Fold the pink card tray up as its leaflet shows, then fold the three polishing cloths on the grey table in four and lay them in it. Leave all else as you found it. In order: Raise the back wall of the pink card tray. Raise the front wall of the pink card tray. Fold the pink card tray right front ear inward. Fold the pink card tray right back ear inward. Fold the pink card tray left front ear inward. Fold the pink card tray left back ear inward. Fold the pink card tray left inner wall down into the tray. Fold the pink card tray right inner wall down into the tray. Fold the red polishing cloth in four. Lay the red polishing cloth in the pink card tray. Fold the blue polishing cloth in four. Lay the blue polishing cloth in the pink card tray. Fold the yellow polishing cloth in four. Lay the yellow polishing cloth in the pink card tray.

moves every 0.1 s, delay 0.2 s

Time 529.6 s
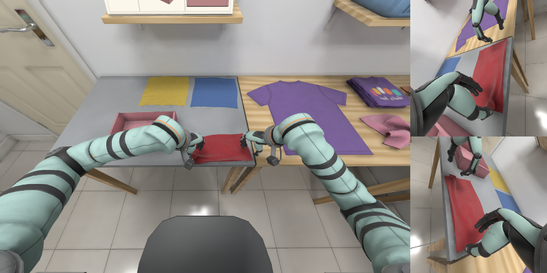C558 R539616302506599491435511575037t512514604i518564605m503563605e602604248 L488615301492599490436488425036t513485605i517436605m503437605e405588278 E500545

R496488501502488502500 L493485522503512498500e497496500
R497491501501492502500 L495489516502509498500
R498494500501495501500 L497493509502505499500
R499496499 L499496504501502500500
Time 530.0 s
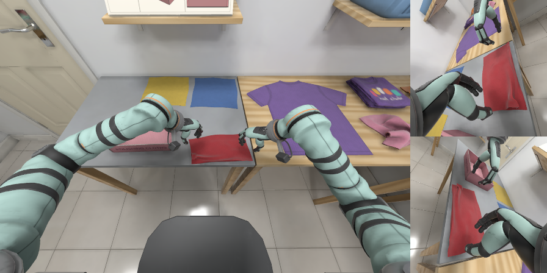C558 R538611303505600496421506561037t512514604i518564605m503563605e602603251 L486609311495600496421493439036t513485605i517436605m503437605e402586278 E500545

hold
hold
R498500499500498500500t500499500i500501500m500502500 L503500499500501500500t500501500i500499500m500499500
R496500499500496500500i500502500 L507502500500503500500t500502500i500498500m500498500
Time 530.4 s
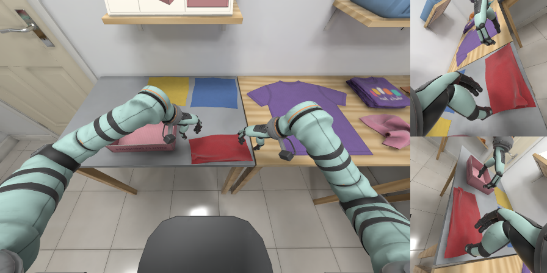C558 R537610304504600497418505558037t512514604i518564605m503563605e602602252 L485607314495600497418494443036t513485605i517436605m503437605e402585278 E500545

R492501498501493501500 L514504501501505499500
R489503497501491501500 L520505502501507499500t500501500
R487505497500488501500 L525507504500509499500
R485505497500485501500e487507507 L528509504500511499500
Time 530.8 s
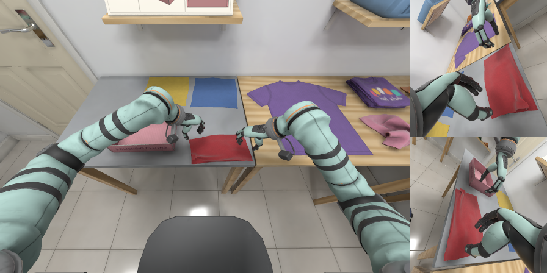C558 R535611303504600498415504552039t512514604i518565605m503565605e600603252 L488609314496600497416495446039t513486605i517435605m503435605e405586279 E500545

R484506497500484501500e485507506 L527510503501511498500
R485507497500484501500e487506506 L525509503501511498500
R486506497501485501500 L522509502501511498500
R487507497501485502500 L520510501501511498500
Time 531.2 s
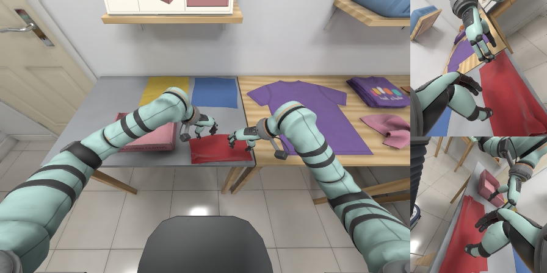C558 R529614302503600498406503533039t512514604i518565605m503565605e595605255 L500613316497600498408496460039t513487605i517435605m503435605e415589282 E500545

R489507498501484502500 L517509501501512498500
R489508498500484501500 L514510501501511499500
R490509498500485501500 L511510501501509499500
R491509499500486501500e487503504 L509510500501507499500
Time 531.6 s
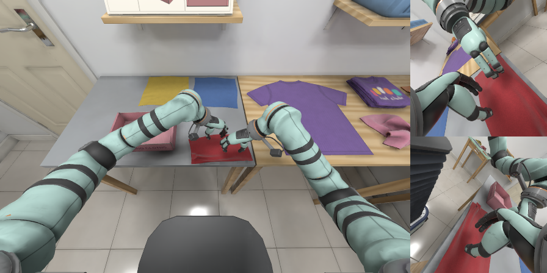C558 R523617302501600500400501510039t512514604i518565605m503565605e591607257 L509618317499600499403499477039t513487605i517435605m503435605e423591283 E500545

R491509499501490500500 L507510499501504499500
R492510498501496500500 L505510498
R494511498500499500500 L504510498500500500500
R495510499500499500500 L502508499
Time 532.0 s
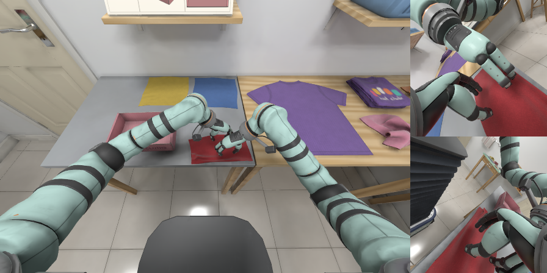C558 R519622302500600500401500490039t512514604i518565605m503565605e586608258 L514623318500600500401500488039t513487605i517435605m503435605e428593283 E500545

R497508500 L501507500
R498507499 L500506499
R499506499 L499504499
R500505499 L499503499
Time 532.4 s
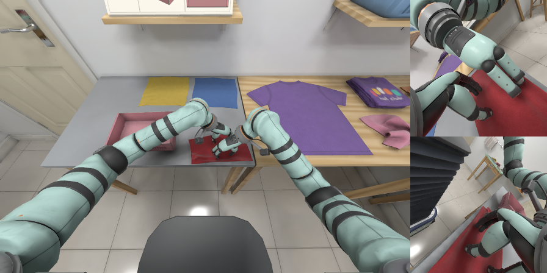C558 R517627302500600500401500488039t512514604i518565605m503565605e584611257 L515628318500600500401500488039t513487605i517435605m503435605e429595282 E500545

R500503499 L500502499
R500501499 L500502499
hold
R500502500 Li501500500
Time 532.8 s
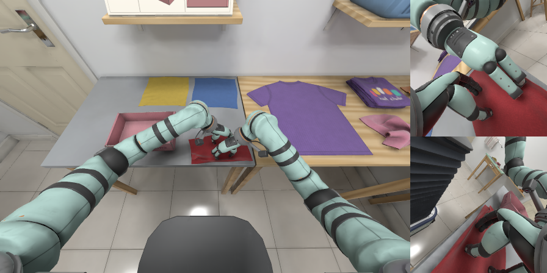C558 R517630302500600500401500488039t512514604i518565605m503565605e583612256 L515629318500600500401500488039t513487604i517435605m503435605e430596281 E500545

hold
Rt501500500
hold
Rm501501501 Li500499501m500499501
Rt501502501i500498501m500498501 Lt500497500i500502501m500502501
Rt500505500i500496500m500496500 Lt500495500i500505500m500504500
Ri500495500m500495500 Lt500495500i500506500m500505500
Rt500505500i500494500m500495500 Lt500495500i500506500m500505500
